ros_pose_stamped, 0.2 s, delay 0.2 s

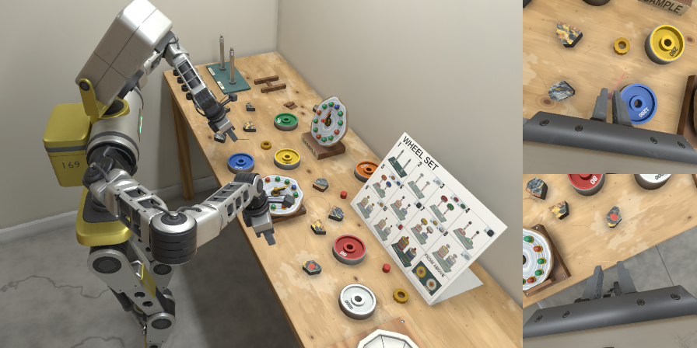R 438 -249 137, 30 1 -96, 1 -100 0, 26. L 389 284 83, 44 15 -88, 31 -95 0, 10. Base. Camera 276 -1047 1088, 12 74 -66, 99 -15 2
right_pose: {position: {x: 0.4383, y: -0.2491, z: 0.1368}, orientation: {x: -0.989, y: -0.003, z: -0.150, w: 0.003}}
right_gripper: {position: 0.0258}
left_pose: {position: {x: 0.3895, y: 0.2838, z: 0.0827}, orientation: {x: -0.959, y: -0.151, z: -0.237, w: 0.039}}
left_gripper: {position: 0.0101}
base: {forward: 0.0000, left: 0.0000, turn_left: 0.000}

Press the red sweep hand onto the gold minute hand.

right_pose: {position: {x: 0.4382, y: -0.2492, z: 0.1365}, orientation: {x: -0.989, y: -0.003, z: -0.150, w: 0.003}}
left_pose: {position: {x: 0.4279, y: 0.1881, z: 0.0966}, orientation: {x: -0.949, y: -0.206, z: -0.234, w: 0.051}}
left_gripper: {position: 0.0000}
base: {forward: -0.0001, left: 0.0000, turn_left: 0.000}
